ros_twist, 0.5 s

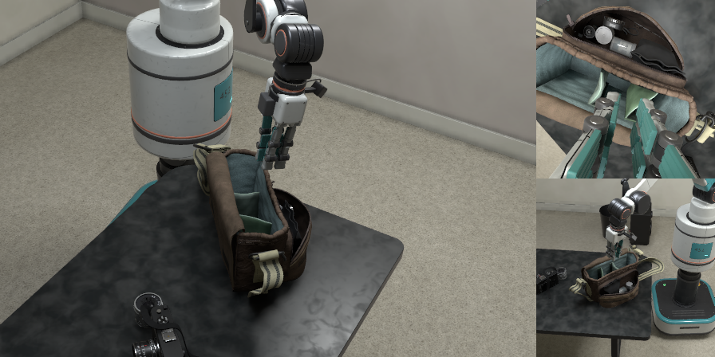R 474 -536 263, -12 -10 -99, 69 -73 -1, 20. Camera 889 -1733 1204, -26 74 -62, 93 37 5

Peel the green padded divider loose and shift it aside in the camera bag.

twist: {linear: {x: -0.023, y: -0.085, z: -0.033}, angular: {x: 0.10, y: -0.24, z: -1.00}}
gripper: {position: 0.020}
